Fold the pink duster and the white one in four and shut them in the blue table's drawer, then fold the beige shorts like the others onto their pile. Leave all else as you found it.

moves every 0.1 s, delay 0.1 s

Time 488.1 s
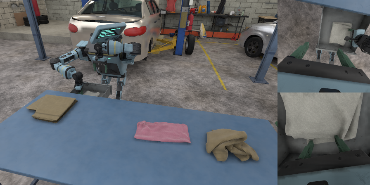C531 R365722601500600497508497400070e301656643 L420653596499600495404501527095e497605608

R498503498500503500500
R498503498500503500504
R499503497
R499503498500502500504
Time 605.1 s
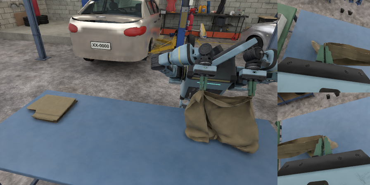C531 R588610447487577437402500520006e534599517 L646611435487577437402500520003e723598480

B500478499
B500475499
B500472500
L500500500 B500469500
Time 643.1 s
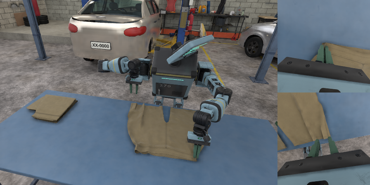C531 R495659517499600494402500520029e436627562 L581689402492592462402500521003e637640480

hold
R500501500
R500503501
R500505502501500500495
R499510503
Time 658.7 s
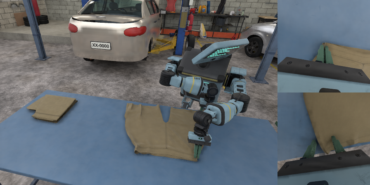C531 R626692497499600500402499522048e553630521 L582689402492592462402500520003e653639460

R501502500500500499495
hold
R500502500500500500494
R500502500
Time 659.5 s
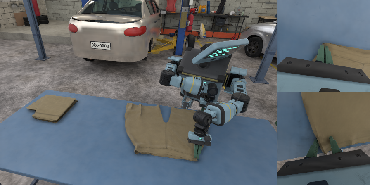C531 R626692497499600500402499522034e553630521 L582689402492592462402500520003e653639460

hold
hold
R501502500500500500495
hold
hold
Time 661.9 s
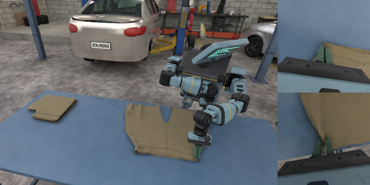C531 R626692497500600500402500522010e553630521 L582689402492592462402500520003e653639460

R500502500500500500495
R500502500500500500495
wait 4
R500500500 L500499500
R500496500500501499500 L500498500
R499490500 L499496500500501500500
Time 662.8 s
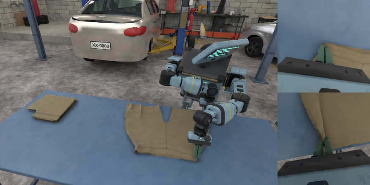C531 R626692497500600500402500522008e553630521 L582689402492592462402500520003e653639460

R498484500501501499500 L499494500499501500500
R496479501501502498500 L498492500499501500500
R495476501501502497500 L498491500499501500500
R494474501501502497500 L497490501499502501500
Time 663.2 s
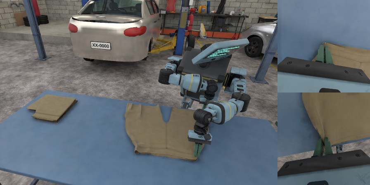C531 R625684497503600501403502524008e551627522 L581686402491592461402500522003e653637460

R493474500502502498500 L497489501
R492474501502502498500 L497490500499501500500
R491474501501502497500 L496490500498501500500
R490476501501503497500 L495490501498502500500
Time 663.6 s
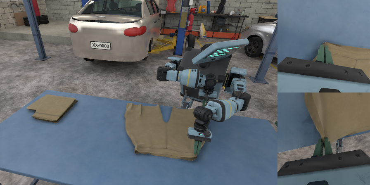C531 R621671497507600503404506527008e546622525 L579681402490591460403500524003e653635460

R490477501502503497500 L495490501499502500500
R489477501502502496500 L495490501499502499500
R488477502502502495500 L495490501498502499500
R486478503503502495500 L494491501498502499500
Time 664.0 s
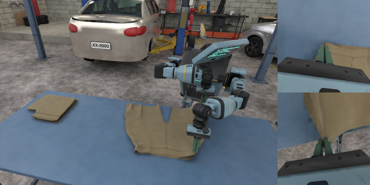C531 R616661498513599506405510531008e541620528 L577676402489590458404501527003e651633462

R485478502503502495500 L494491502498502499500
R484479502502502495500 L493491502498501499500
R482479503502502495500 L493490501498501499500
R481481503503502495500 L492491502498502499500
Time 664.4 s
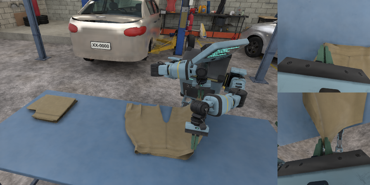C531 R610653498519598509407515534008e536619531 L575673403490589456404503529003e648632463

R481482502503502496500 L492492502498502499500
R484485502502502496500 L493493502498502499500
R487488502501502497500 L495494501
R491492502501501498500 L496496501499501499500
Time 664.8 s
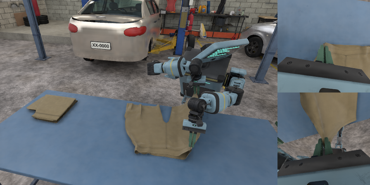C531 R602646499526596512410520538008e529619536 L571669403490588454405506532003e644630466

R495495501 L497498501
R497498500 L499499500
hold
hold
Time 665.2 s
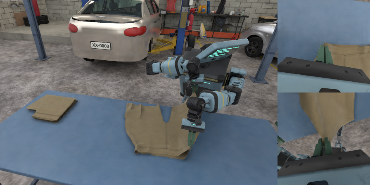C531 R600644499527596512410520538008e528618537 L571669404490588454406507532003e642630467

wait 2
B500499500
B501497501
B501494502
B502491503
B502488505
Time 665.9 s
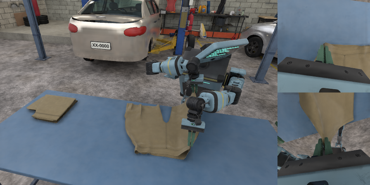C531 R599644499527596512410520538008e527618537 L570669404490588454405506532003e641630467

B503485506
B504483507
B505480507
B505477508
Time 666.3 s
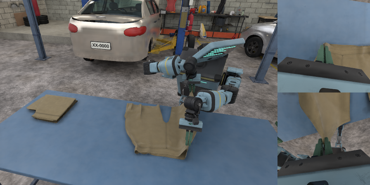C531 R594644501526596513409520536008e520618537 L567669405491588454405507530003e636630470

B505474510
B506472511
B507470511
B507469512
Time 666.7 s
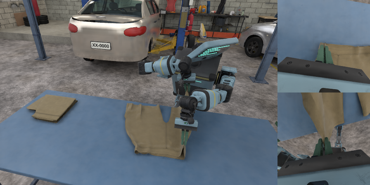C531 R587644503526596513408520533008e513618537 L562669406493588453404507528003e630630473

B507467513
B508465513
B508464513
B508463514
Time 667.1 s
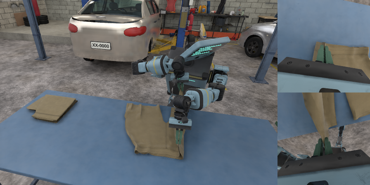C531 R574644505525596514407520529008e497618536 L553669407495588453403507524003e618630477

B508462515
B509461515
B509461515
B509461515
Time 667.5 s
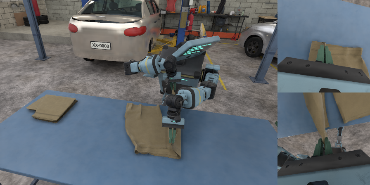C531 R562644507525596515405520525008e483618535 L545669409497588453402507519003e606630482

B509460515
B509460515
B508461514
B508462514
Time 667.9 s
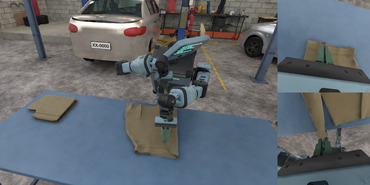C531 R548644509524596517404520521008e469618533 L536669409499588453401507515003e594630485

B508464514
B508464514
B508465513
B507467512
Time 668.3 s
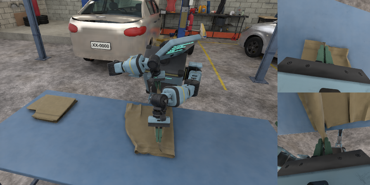C531 R538644509523596517404520517008e459618531 L529669410501588453401507511003e586630487

B507469512
B506471511
B506473510
B505476509
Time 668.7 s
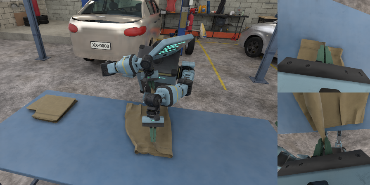C531 R526644510523596518403520514008e445618528 L521669410502588453400507507003e574630490

B505479508
B504481507
B504483507
B503486506
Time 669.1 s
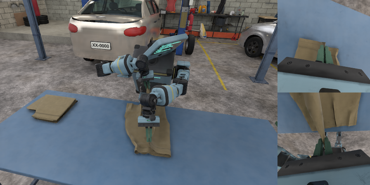C531 R520644510522596519403520511008e440618527 L517669410503588453400507505003e569630491

B502489504
B501493502
B501496502
hold
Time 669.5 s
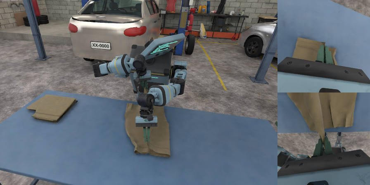C531 R516644510522596519403521510008e436618526 L515669410504588453400507504003e565630491

hold
hold
hold
hold
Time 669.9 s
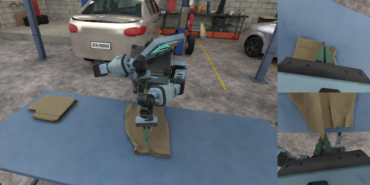C531 R516644510522596519403520510008e436618525 L515669410504588453400507504003e565630491

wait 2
R499501501
R497503501499500499500 L499501501
R494506502 L497502501499500499500
R491509503498501498500 L496503501
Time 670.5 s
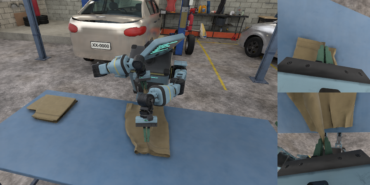C531 R514646510523596518403521510008e434620526 L514669410505588453400507503003e565630491

R488512504497501497500 L495504502499500498500
R486514504496501497500 L495505502499500498500
R486516504496501497500 L494505502498499498500
R485517505496501497500 L494506502498499498500
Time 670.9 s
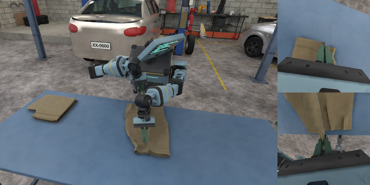C531 R509651511527595514404526510008e427623528 L512671411507587452401509503003e563631492

R485517505496500497500 L494506503499500498500
R486517505496500497500 L495506502499500498500
R487517504497501497500 L495507502498500498500
R487517504497501497500 L495507502498500498500
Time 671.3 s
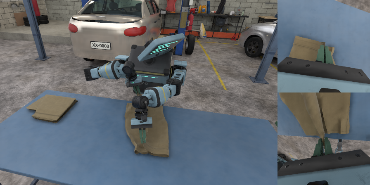C531 R503659513532594507406532509008e415631534 L510674412510586450401513503003e560633493

R487518504496501496500 L495507503499499498500
R487518504496501497500 L495507503499499498500
R487518504496501497500 L495507502498500498500
R488518504496501497500 L495507502498500497500
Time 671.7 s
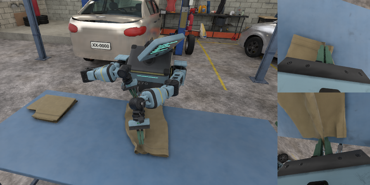C531 R498666514537593502407537509008e409636539 L508677413513585448401516502003e557634494

R489518504497501496500 L496508502498500497500
R489519504497502496500 L496508502498501496500
R489519504497502497500 L496508502499501496500
R490519504497502497500 L496508503499501497500
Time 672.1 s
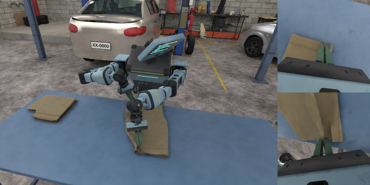C531 R492675516543590496410543509008e400644549 L505681413517583446402521502003e553637495

R490519503497502496500 L497508502498501497500
R491519503497501496500 L497509502498501497500
R492517503497501497500 L497508502499500497500
R494513502498501498500 L498506501499500497500
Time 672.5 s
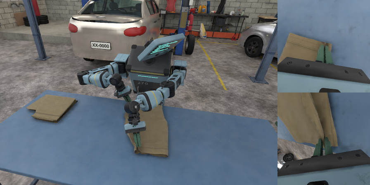C531 R488683517548587492413548509008e395650557 L504684414520581444403526503003e551639496

R496508501499501499500 L499504501
R497505501 L499503501
hold
R500501500499500500500
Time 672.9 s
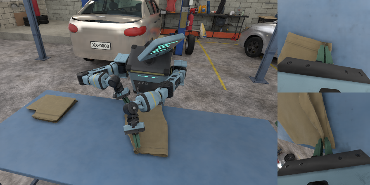C531 R487686517549587491413549509008e394652559 L504685414521580444404527503003e550640497

hold
hold
hold
R499500500500500500505 L500500500500500500510
R499500500500500500518 L500500500500500500523
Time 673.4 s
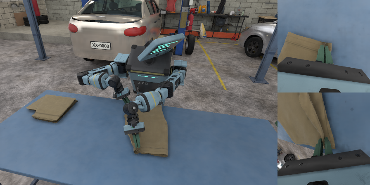C531 R487686517549587490413549509008e393652560 L504685414521580444404527503005e549640497

L500500500500500501500
hold
hold
R499500501 L499500501500501500500
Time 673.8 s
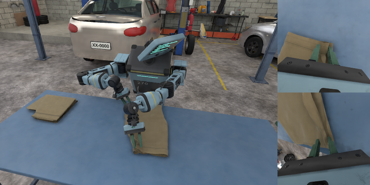C531 R487686517549587490414549509026e393652560 L504685414520580444404526503026e550640496

R497500501 L497500501500501501500
R495500501501500501500e498495503 L495500501500501503500
R491500502501500502500 L490500503501501505500
R487499504501500503500 L487499504502502508500
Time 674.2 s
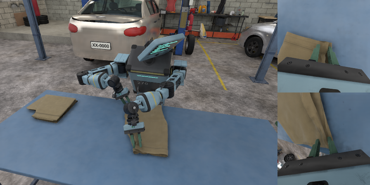C531 R485686517548587490413549509026e393651561 L502685415518580443403524504026e551639496

R484499505501500504500 L486498505502503510500
R483496504501500505500 L490495505503504511500
R485486503502500509500 L494485507505506510500
R487475501504500513500 L500474508507508507500e522483491
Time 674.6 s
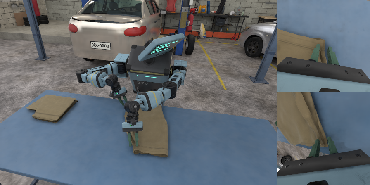C531 R478685519542591491410542510026e391647564 L497684417502584446401509510026e558638493

R490471499504501513500 L504469511508509504500
R492472496504504511505 L507471513507510501505
R495476494504507508500 L510475514506511498500
R497480491504510505509 L514479515505512495509
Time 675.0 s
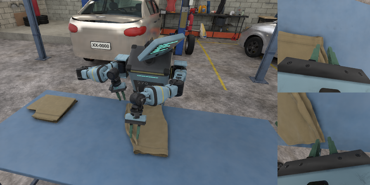C531 R474674518526596494405527513026e394640558 L498673421491588454402502522027e565632491

R497483489503511504500 L518481516505513494500
R497484487503512503504e507486490 L521482517504513494504
R497486485503512503500e509485489 L524483519504513494500
R497487484503511503505 L526484519504513494504
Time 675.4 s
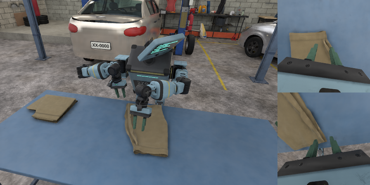C531 R473665513518598495407519532039e399632551 L506663430490592463410508543040e578626489

R497488484503511503500 L526486519505513494500
R497489484503512504504 L527489519505513493504
R498491484503512504500 L526491518504512493500e522492500
R498492484503512503503 L524493518504512494503e521491501
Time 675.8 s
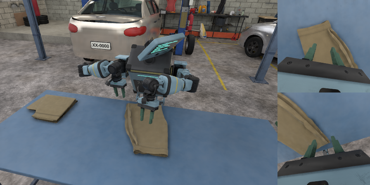C531 R472660506512599497414512549048e403628546 L517657439492595470421512560048e589622489

R498494486502512503500 L522495517504513494500e520496501
R499495487501512503503 L520496515504514495503e517499500
R500496488501513502500 L518499514504514496500e517502500
R500496488501514501503 L517499514503514497503e518500501
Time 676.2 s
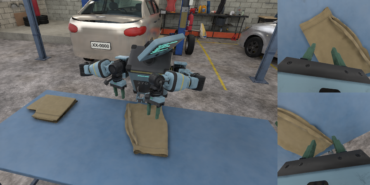C531 R472657500508600498424507564054e407625543 L526655446495597477436514575054e598622490

R500497488501515502500 L517499514503514497500
R501497488501514502500 L516498514503514497503
R501497488501514501500 L516499513503514497500
R501497488501514501505 L516499513503514497500
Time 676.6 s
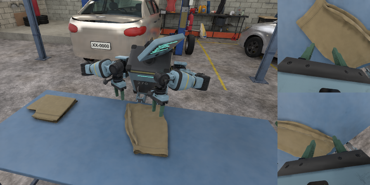C531 R472656494505600498439505579057e411623540 L533654453494598482454513588060e605622491

R502497489501514502500 L515499513503514497500
R502498489501514502503 L515499512503514497505
R503498489501515501500 L514500512503514497500
R503498489501515501503e509491495 L513500512503514497503
